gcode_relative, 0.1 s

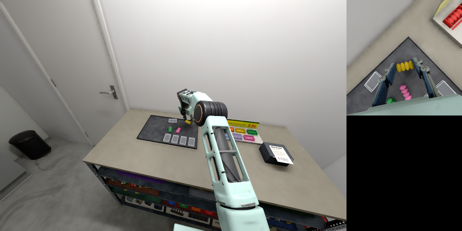R 752 163 68, 30 -17 -94, -50 -87 0, 56. Base. Camera 6 152 665, 79 15 -60, 19 -98 0

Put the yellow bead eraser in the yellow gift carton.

G91 G1 X0.2 Y-22.3 Z4.0 A0.0 B-0.1 C1.6 S53.1
